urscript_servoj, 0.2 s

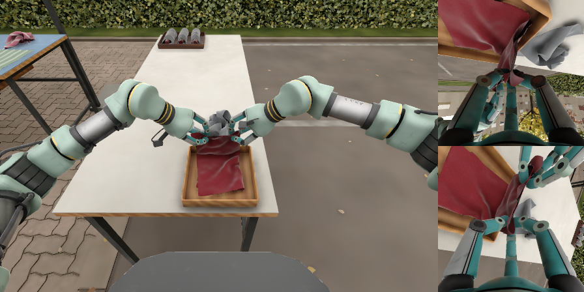R joints 82 36 -86 93 -104 58 -150, 595 -48 958, 27 60 -76, 93 4 36, 0, tips 0 -10 145, 5 4 143, -6 4 144. L joints 65 33 -60 97 -128 79 89, 591 49 958, 31 -58 -75, 62 72 -30, 0, tips 0 7 148, 9 -5 149, -6 -3 148. Torso joints 360. Base. Head 0 45. Camera 108 0 1397, 70 0 -71, 0 -100 0
servoj([1.4364, 0.6276, -1.5013, 1.6307, -1.8233, 1.0059, -2.6198]) # right
rq_move(255) # right
set_thumb([0.000, -0.010, 0.145]) # right
set_index([0.005, 0.004, 0.143]) # right
set_middle([-0.006, 0.004, 0.144]) # right
servoj([1.1397, 0.5688, -1.0418, 1.6965, -2.2308, 1.3774, 1.5510]) # left
rq_move(255) # left
set_thumb([0.000, 0.007, 0.148]) # left
set_index([0.009, -0.005, 0.149]) # left
set_middle([-0.006, -0.003, 0.148]) # left
set_torso([0.360])
set_base([0.000, 0.000, 0.0000])
set_head([0.0017, 0.7840])

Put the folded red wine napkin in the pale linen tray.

servoj([1.4260, 0.6556, -1.5136, 1.7093, -1.8886, 0.9797, -2.5513]) # right
set_thumb([0.000, 0.000, 0.140]) # right
set_index([-0.004, -0.002, 0.137]) # right
set_middle([0.005, -0.003, 0.137]) # right
servoj([1.1132, 0.5893, -1.0515, 1.7813, -2.2957, 1.3703, 1.6189]) # left
rq_move(235) # left
set_thumb([0.000, -0.009, 0.138]) # left
set_index([-0.014, 0.008, 0.134]) # left
set_middle([0.013, 0.008, 0.134]) # left
set_head([0.0031, 0.7838])
